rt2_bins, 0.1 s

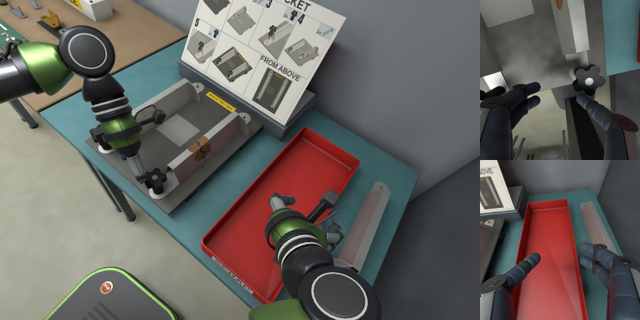R 493 -332 133, 74 -6 -67, -8 -100 0, 59, tips 0 -39 145, 12 38 146, -12 38 146. L 397 23 76, -1 0 -100, -41 -91 0, 55, tips 0 34 145, 12 -38 146, -12 -38 146. Base. Camera 237 -289 568, 52 23 -82, 55 -83 12

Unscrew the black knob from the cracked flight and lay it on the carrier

0 128 128 128 128 128 128 135 128 128 128 128 128 128 128 128 128 134 121 128 128 128 128 133 128 128 128 128 128 128 128 128 128 128 128 128
